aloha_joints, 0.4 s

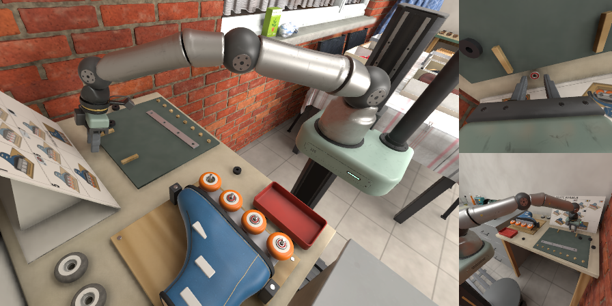R joints 39 75 -11 38 23 56 -40, 636 -498 23, 27 -5 -96, 19 98 0, 34. Torso joints 523. Base. Camera 761 102 526, -59 -43 -69, -69 71 14
[0.676, 1.308, -0.197, 0.655, 0.397, 0.972, -0.707, 0.31, 0.523, 0.000, 0.000, 0.000]

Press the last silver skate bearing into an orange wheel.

[0.677, 1.320, -0.195, 0.651, 0.397, 0.964, -0.708, 0.31, 0.524, 0.000, 0.000, 0.000]
